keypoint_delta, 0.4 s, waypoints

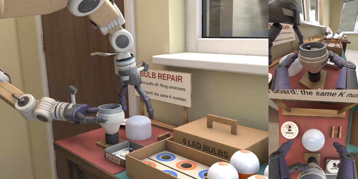R -4 275 964, 16 98 13, 65 0 -76, 116, tips 0 -66 146, 0 66 147. L -88 268 898, 92 0 -39, -39 0 -92, 75, tips 0 47 146, 0 -45 147. Base. Camera 361, -1 21 98, 100 4 0

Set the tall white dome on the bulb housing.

R501532500508501493494501509t500505500i500493500 L500500500506500514494500486t500449482i500570462 B500500500
